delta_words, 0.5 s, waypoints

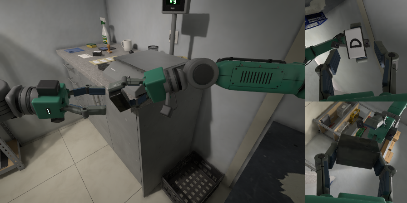R -90 200 327, -95 31 -3, -29 -92 -25, 61. L -131 197 309, 94 16 29, -26 -17 95, 65. Base. Head -12 33. Camera 501, 0 55 84, 100 0 0

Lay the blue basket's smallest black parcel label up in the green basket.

R right 1 close 7 L right 46 down 6 away 11 tipaway 0 B500500500
